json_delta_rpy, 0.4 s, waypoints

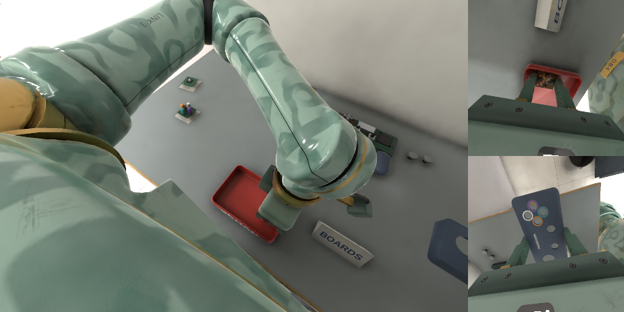R 385 -205 106, -1 1 -100, -100 -8 1, 65. L 290 65 17, -1 6 -100, -99 -12 0, 36. Base. Head 42 58. Camera 151 46 396, 39 35 -85, 67 -74 0

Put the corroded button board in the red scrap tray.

{"right": {"position": {"x": 0.1, "y": 0.0, "z": 0.0}, "grip": 0.50}, "left": {"position": {"x": -0.2, "y": -0.6, "z": 0.6}, "grip": 0.46}, "head": {"pan": -0.1, "tilt": 0.0}}
